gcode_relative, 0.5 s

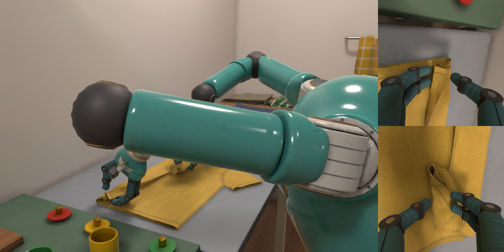R 486 -208 31, 27 -3 -96, 95 -15 27, 31, tips 0 -25 145, 12 24 147, -12 23 146. L 588 64 35, 57 -7 -82, 80 -14 58, 31, tips 0 25 145, 12 -24 146, -12 -23 147. Base. Camera 130 736 425, 33 -91 -26, -94 -34 -1

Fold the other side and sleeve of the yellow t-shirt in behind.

T1 G91 G1 X-4.4 Y0.6 Z0.7 A0.5 B5.1 C0.0 S30.0
T2 G91 G1 X-4.6 Y0.0 Z2.7 A0.7 B6.2 C0.0 S30.1
